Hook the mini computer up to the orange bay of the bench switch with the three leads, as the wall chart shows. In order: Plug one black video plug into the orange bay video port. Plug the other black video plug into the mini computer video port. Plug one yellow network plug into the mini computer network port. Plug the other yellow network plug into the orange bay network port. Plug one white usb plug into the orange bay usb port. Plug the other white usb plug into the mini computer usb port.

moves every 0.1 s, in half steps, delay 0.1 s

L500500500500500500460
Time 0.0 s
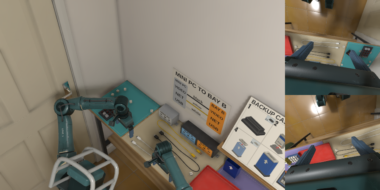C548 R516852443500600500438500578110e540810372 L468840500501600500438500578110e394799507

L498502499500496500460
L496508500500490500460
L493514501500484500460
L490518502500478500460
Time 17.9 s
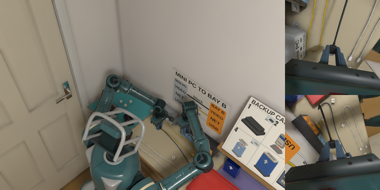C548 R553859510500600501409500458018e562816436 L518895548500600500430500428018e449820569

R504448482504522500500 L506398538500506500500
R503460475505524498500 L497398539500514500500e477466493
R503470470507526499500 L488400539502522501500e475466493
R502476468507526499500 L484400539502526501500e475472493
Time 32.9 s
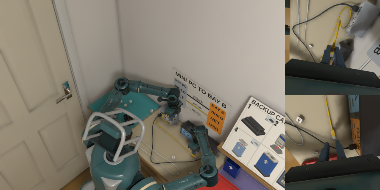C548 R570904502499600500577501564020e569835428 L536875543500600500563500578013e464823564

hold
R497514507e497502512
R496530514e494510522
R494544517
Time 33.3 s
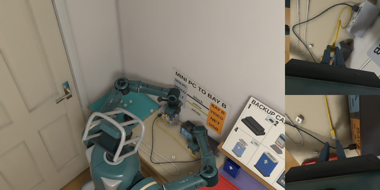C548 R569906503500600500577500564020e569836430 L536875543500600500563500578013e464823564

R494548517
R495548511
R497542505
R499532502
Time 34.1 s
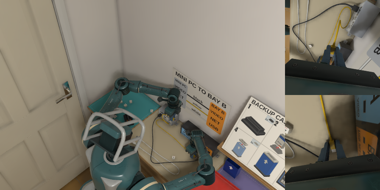C548 R568920506500600500577500564020e568843434 L536875543500600500563500578013e464823564

R500500500500500500480
hold
hold
hold
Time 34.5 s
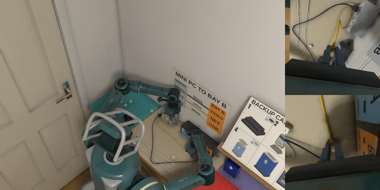C548 R568920506500600500577500564013e568843434 L536875543500600500563500578013e464823564

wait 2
R500484500 L494490508500496500500
R498466499 L487476514500490500500e486484502
R494448495500496500500 L480462519500486500500e479478503
R486436487500490500500 L475454526500482500500e473478505
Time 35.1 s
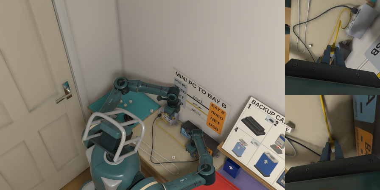C548 R568915506500600500577500564013e568840432 L534871545500600500559500581013e461820565

R476420480500484500500 L470442532500478500500e466476506
R471410473500478500500 L464432539500474500500
R466404469497472501500e502444468 L459426540500472500500
R467404467497470501500e499446469 L457426540501470503500
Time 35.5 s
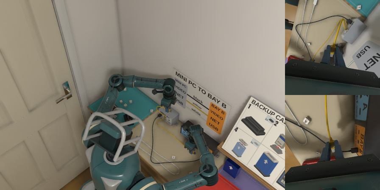C548 R563898501500600500567499574013e569829426 L528858553501600500544500590013e453815566

R470412466497466501500e497452468 L455432534502468501500
R474424466499462502500 L455440525500466500500
R478434467500462500500 L454452514500466500500
R480442471500462500500 L454462505501466498500
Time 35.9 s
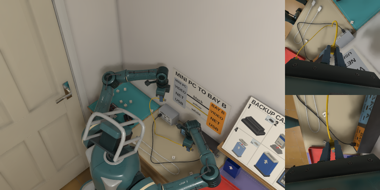C548 R556880494500600500546500589013e569821419 L518844559501600500521500598013e445811567

R482448472499460502500 L453474496501466498500
R485452471499462502500 L453484487501466498500
R485456471498462499500 L455492479501466498500e453492502
R487458472498462499500 L455498474501466498500
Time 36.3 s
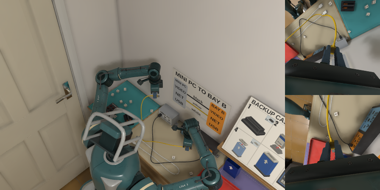C548 R553869488500600500519500598013e569817413 L508839558502600501496499600013e435810568

R486462474500462500500 L455504468500466496500
R489464473500462500500 L456508466500464496500
R489464473500462500500 L454510465501464498500
R488466474499462502500 L456514466501466498500
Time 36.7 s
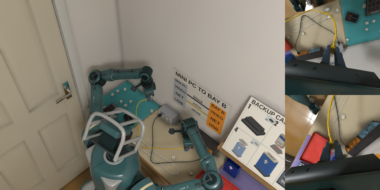C548 R550860482501600500490500599013e568816409 L498840551505600503470499595013e426810568

R491468476499462502500 L460518468499466497500
R492472479500462500500 L467524471500466496500
R496476480500462500500e496492485 L476532480502466496500e472508498
R499478484498462499500 L489544490501470498500e482508500
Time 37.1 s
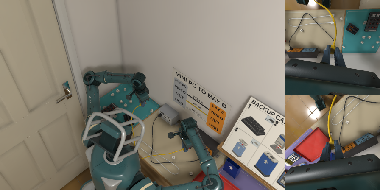C548 R548854477500600501462500592013e568815405 L490845545507600505447499585013e419812568

R504486491497462501500 L509558509499474497500
R514500502500462500500 L530570525499482497500
R534528522500470500500 L546574539500490500500
R547554542500480500500 L554570545
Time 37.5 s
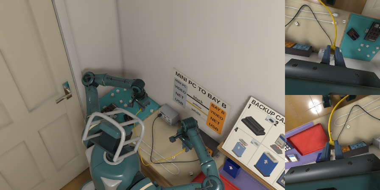C548 R550852476501600500438500578013e569816406 L493858548507600506433500574013e421816570

R545576545500488500500 L558568547
R535590538500496500500 L558566547e541512506
R527598528 L553564542e540512505
R521604521 L548566538e540518505
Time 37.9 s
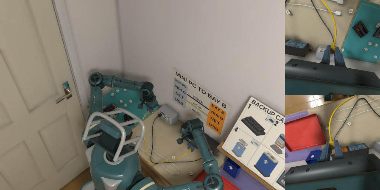C548 R559869484500600499432501574013e571826411 L506873557506600506432500574013e430820572

R520606523 L544570534e540522505
R523604526 L539572529e538524504
R529600533 L535576521e536524504
R533594538 L529578514
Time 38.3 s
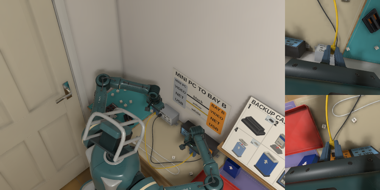C548 R564892489500600499433501574013e572836416 L515888564506600506432500574013e439825573

R544572552 L524574511
R554548565 L519568507
R548530567e483518565 L514560507
R537522557e482508558 L513550506
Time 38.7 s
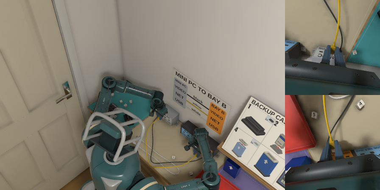C548 R574906501500600499433501574013e570843428 L520904566506600506432500574013e445831573

R524522538 L510536507
R515524520 L508526506
R506516507 L505514504
hold
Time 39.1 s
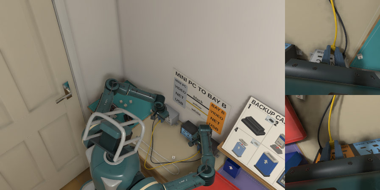C548 R578911508500600500433501574013e568845434 L522911567507600506433500574013e447834573

hold
R500500500
R502500501
R504502500 L500498504
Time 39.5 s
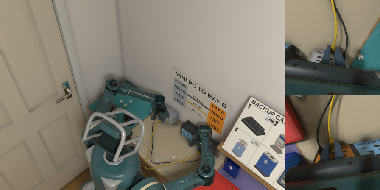C548 R578911508501600500433501574013e568845434 L522911568507600507433500574013e447834573

R506502501 L501498507
R509502504 L505500509
R509500509 L508500511
R509500509 L511500510
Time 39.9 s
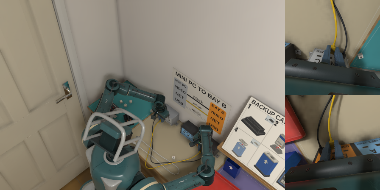C548 R580911508500600500433500574013e567846435 L522911569507600506432500574013e448834573

R509500509 L511500510
R511498510 L511500510
R512498512 L511500510e508494497
R512498512 L512498512501500498500
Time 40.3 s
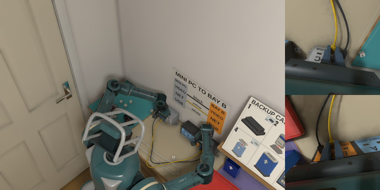C548 R582912510500600499433501574013e566846438 L524911571506600506432500574013e450834572

R515498516503500499500 L514498513
R517500517 L516500514
R518500517 L519500516
L517500515
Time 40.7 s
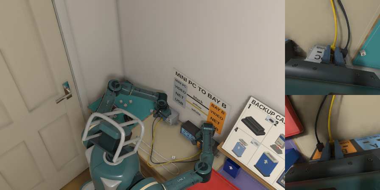C548 R583912511499600498433501574013e565847440 L526911572506600506433500574013e451835572

L511500510
R510500511 L506500505
R506500507 L504500502
R503500504 L500498500
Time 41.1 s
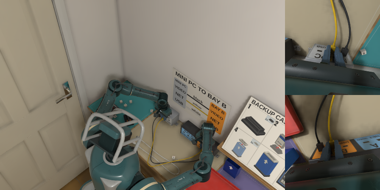C548 R583912511499600498433501574013e565847439 L526911572506600506432500574013e451835572

R501498503 L497498496
hold
R501498503
hold
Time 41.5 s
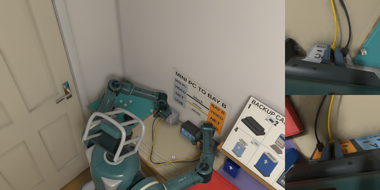C548 R583912511500600499433500574013e566847438 L526911572507600507432500574013e450835572

hold
R496498498 L500498500
R490498493 L502500501500500500510
R483498485 L502500501500500500507
R475498482
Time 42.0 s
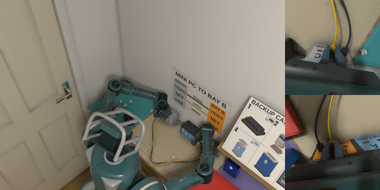C548 R582912510501600500433500574013e567847436 L526911572507600507432500574020e450835572

R476498485
R484498492 L500498500
R493500497 L498492499
L496480498
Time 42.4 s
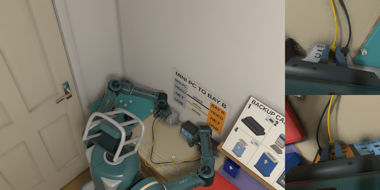C548 R578911508500600500433500574013e568846434 L526910572507600506432500574020e450834572

L495466496
L495458496
L495458496
L495464496e492480498
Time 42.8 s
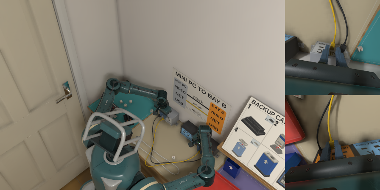C548 R578911508500600500433500574013e568846434 L525902571507600507433500574020e448831572

L496480498e496486498
hold
hold
hold
R503500499
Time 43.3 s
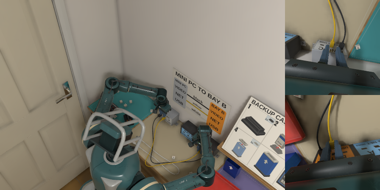C548 R578911508500600500433500574013e568846434 L525900571507600506432500574020e447829572

R509500500
R512500503
R510500507
R507500508
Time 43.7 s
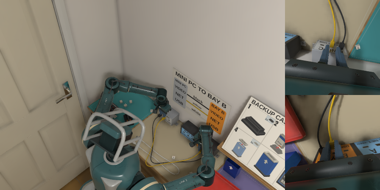C548 R580911508500600500433500574013e567847435 L525900571507600506432500574020e447829572

R507500508
R509500509
R511498510
R512498512
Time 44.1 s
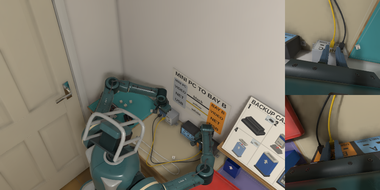C548 R581912510500600499433500574013e566847437 L524900571507600507432500574020e447829572

R512498512
R516500514
R517500515
R514500513 L502502501
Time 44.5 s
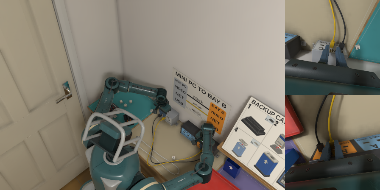C548 R583912511499600498433500574013e565848439 L524900571507600507433500574020e447829572

R511500510
R506500505e503490495
R504500502
R500500500504500497500
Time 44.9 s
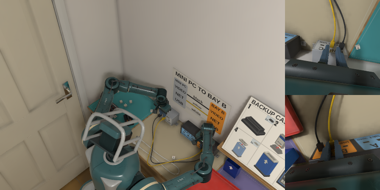C548 R583912511500600499433500574013e566846439 L525900571507600507432500574020e448829572

R497498496
hold
R496498498
hold
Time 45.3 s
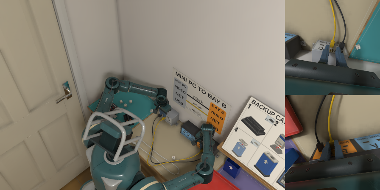C548 R583912511501600501433500574013e566846437 L525900571507600506432500574020e448829572

hold
R498498499 L491498500500494500503
R500500500499500502510 L481496502498486499500
R500500500500500500509 L473496505498478499500
L468494507497472501500
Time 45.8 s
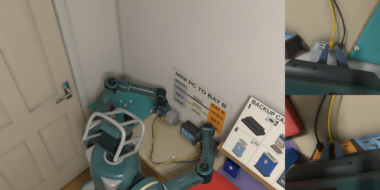C548 R583912511500600500433500574020e566846438 L522899571507600506428501569023e444829573

R502500501 L462494506497468501500
R500498500 L456494508497464501500
R492494494 L454494509497462501500
R483490483 L454492509497460501500
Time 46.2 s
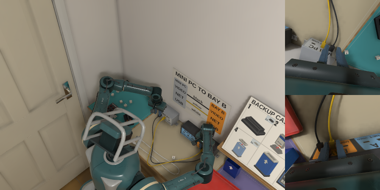C548 R582911511500600500433500574022e566846437 L514898573505600506413502549023e436829574

R472482474 L454492509496460503500e460496501
R461476466500498500500 L454492509496462503500e461494499
R446472468500490500500 L455492507497462501500e461500499
R437472479502482501500 L455492507497462501500e454502499
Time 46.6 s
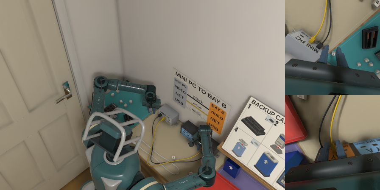C548 R576907505501600501431500573022e570843429 L504896575503600505402501522023e427829574

R435478503502474501500 L455492507496462500500e457504498
R439484522504466502500 L455494507496462500500
R441488532504462502500 L456494510497462501500
R441490532504462500500 L456492508496462503500
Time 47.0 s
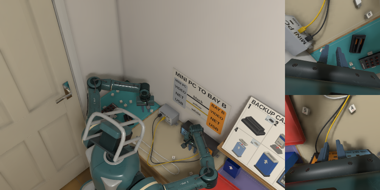C548 R562903507500600503418498557022e569841431 L494895577502600502400502493023e418830573

R442490530504464500500 L461492508497466501500
R442490530504464500500e486490529 L466494506497472501500
R444490531504464500500 L474496503499478502500e474502494
R443488533504462500500 L481498502499484502500
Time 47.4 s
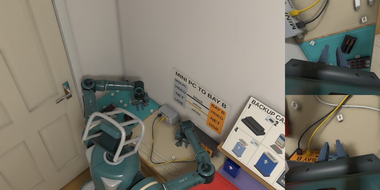C548 R550901513500600506405498532022e566840437 L486894578501600500405501470023e411832572

R443488533504462500500 L490498502
R442490530504464500500
R442488530504464500500 L500500500500500500500
R441488532504462500500
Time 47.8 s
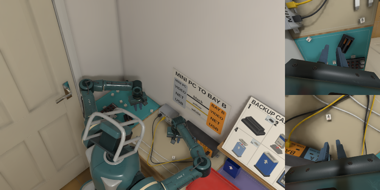C548 R537898520498600509400497505022e562839445 L484893579500600500406500465023e410832572

R443490533504462500500
R444490531506464501500
R442488530506464501500
R442488530504464500500
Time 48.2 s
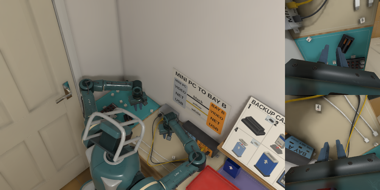C548 R525896527495599512403498477022e557840453 L484893579500600500406500465023e410832572

R442490530504464500500
R444490529504464500500
R451490525504468500500
R459492523504474500500e472492527
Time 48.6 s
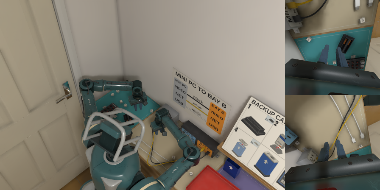C548 R513894534492599513412499452022e550840460 L484893579500600500406500465023e410832572

R467494518502480501500
R476494513502486501500
R486496507502492501500
hold
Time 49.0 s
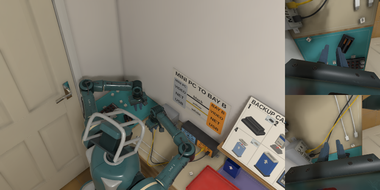C548 R506892537490599513420500440022e547839463 L484893579500600500406500465023e410833572

hold
hold
B498500505
B493500519
B486500537
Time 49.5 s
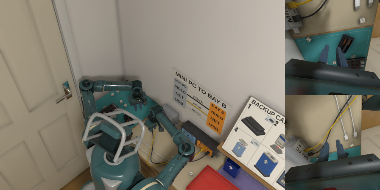C548 R505892538489599513421500439022e545839464 L483893579500600500407500464023e406833570

B482500549
B482500550
B486500540
B493500522
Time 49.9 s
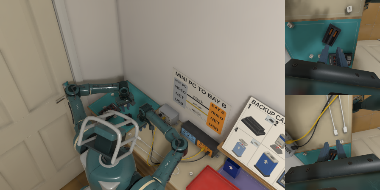C548 R485892540488599512430500429022e536839473 L458893577500600500412500452023e383833558

hold
hold
hold
hold
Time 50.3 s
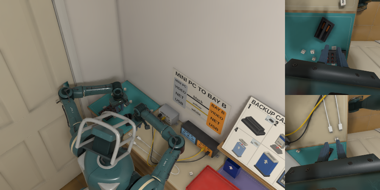C548 R483892540488599512431500427022e535839473 L454893577500600500413500450023e382833558

R500500500
hold
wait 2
R500518500
R502538501
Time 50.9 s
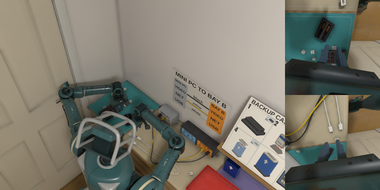C548 R483892540488599512431500427022e535840473 L454893577500600500414500450023e382833558

R504556500
R504564500
R503570499
R502570501
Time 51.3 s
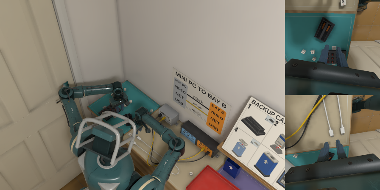C548 R484905540488599511431500427022e536847473 L454893577500600500414500450023e382833558

R502564501e499526497
R502552501
R500536500
R500524500
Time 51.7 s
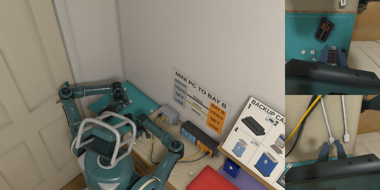C548 R484918540488599512431500427022e535853473 L454893577500600500414500450023e382833558

R501512498
hold
R500500500
R500500500500500500478
